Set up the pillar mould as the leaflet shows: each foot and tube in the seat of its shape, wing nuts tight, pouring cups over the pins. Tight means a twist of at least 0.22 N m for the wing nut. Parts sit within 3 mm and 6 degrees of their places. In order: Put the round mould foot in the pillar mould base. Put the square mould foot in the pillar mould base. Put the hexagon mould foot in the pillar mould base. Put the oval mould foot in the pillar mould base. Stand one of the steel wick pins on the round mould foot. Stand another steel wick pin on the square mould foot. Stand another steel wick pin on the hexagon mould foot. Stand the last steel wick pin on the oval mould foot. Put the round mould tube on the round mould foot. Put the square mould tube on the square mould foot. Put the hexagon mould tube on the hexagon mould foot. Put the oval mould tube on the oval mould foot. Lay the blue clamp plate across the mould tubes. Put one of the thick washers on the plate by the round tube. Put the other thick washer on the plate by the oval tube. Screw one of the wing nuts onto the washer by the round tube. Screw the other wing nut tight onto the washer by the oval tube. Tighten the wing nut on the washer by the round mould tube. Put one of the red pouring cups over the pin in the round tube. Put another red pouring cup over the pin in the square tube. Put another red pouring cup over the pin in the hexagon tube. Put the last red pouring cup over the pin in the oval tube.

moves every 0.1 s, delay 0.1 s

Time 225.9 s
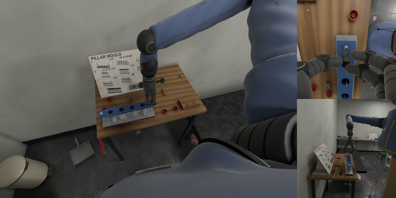C554 R501656363500600500522500403009t500481659i515517661m485508659e597529387 E478553

hold
R499499498
R499499498500500500500
hold
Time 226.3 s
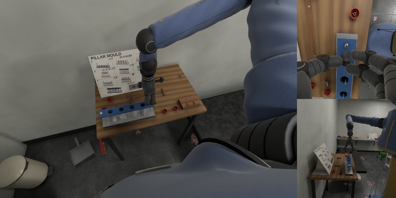C554 R500655362499600500524500403009t500481659i515517661m485508659e596528387 E478553

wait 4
R500499499
hold
hold
hold
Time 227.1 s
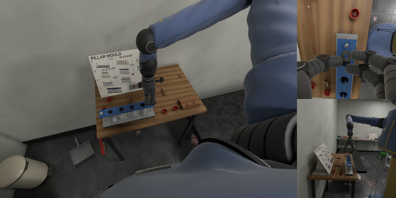C554 R500655363499600500523500403009t500481659i515517661m485508659e596528387 E478553

R500499498
R502500499
R504501500
R505502500
R504502500
R503502500
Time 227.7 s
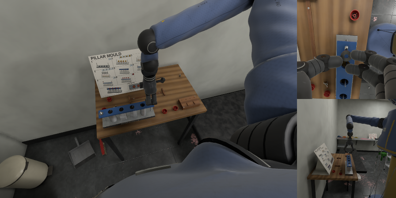C554 R502656363499600500524500403009t500481659i515517661m485508659e599530386 E478553

R502503499
R500503499
R499503499
R499504498
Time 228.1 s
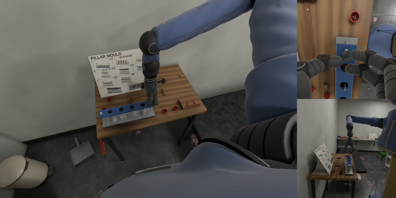C554 R503658363499600500523500403009t500481659i515517661m485508659e599530386 E478553

R499505498
R499504499
R500503499
R500503499
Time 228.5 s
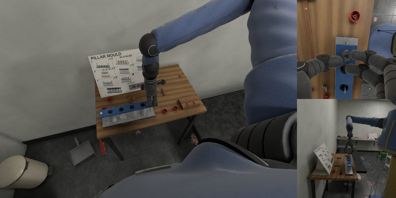C554 R503661363499600500523500403009t500481659i515517661m485508659e599533387 E478553

R499502498
R499501498
R499501499
R500501499
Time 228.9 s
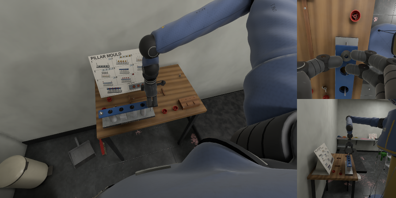C554 R503662363499600500524500403009t500481659i515517661m485508659e598533387 E478553

R500501498
R499501498
R499503499
R499504499
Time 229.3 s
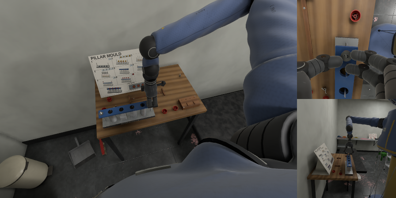C554 R503663363499600500524500403009t500481659i515517661m485508659e598534387 E478553

R500504498
R500503498
R499503499
R499503499
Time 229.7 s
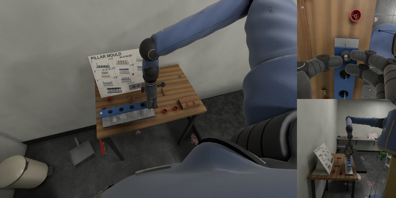C554 R503665363499600500524500403009t500481659i515517661m485508659e598536387 E478553

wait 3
Rt500502499i500497498
Rt500501500i500499500
R499498499t500498500i500501500m500502500
R499497499t500497500i500503500m500503500
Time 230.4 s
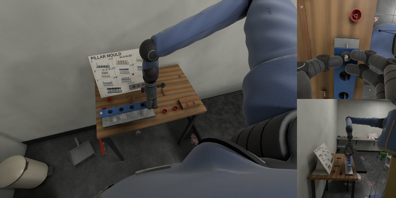C554 R503666363499600500524500403010t500481659i515517661m485508659e598536388 E478553

Rt500495500i500505500m500505500
R500496498t500493500i500508500m500514501
R500493498t500496500m500513501e502495498
R499488499i500504499e502490498
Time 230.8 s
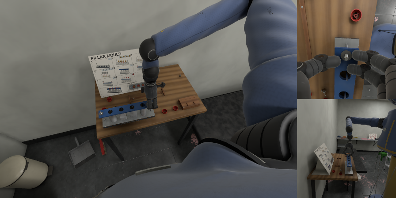C554 R503665363499600500523500403023t500475659i515522661m485517660e598535387 E478553

R500478500500499499500i500501499m500505500
R503472503500498499500
R513478516500494500500m500501500
R523488531500489500500
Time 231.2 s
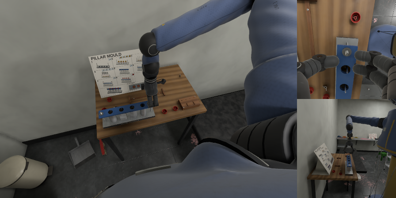C554 R504657365500600500526500403028t500474659i515525660m485524660e603529385 E478553

R530501540500486500500e538502483
R531510543500484499500
R530513543501484499500
R530512542501485500500
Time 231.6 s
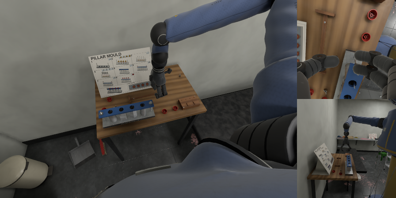C554 R517658383500600499546499411028t500474659i515525660m485524660e617531378 E478553

R530512541501485500500e522507488
R531513542501484499500e519505490
R531513543501484499500e515506492
R530512542501485500500e513508493
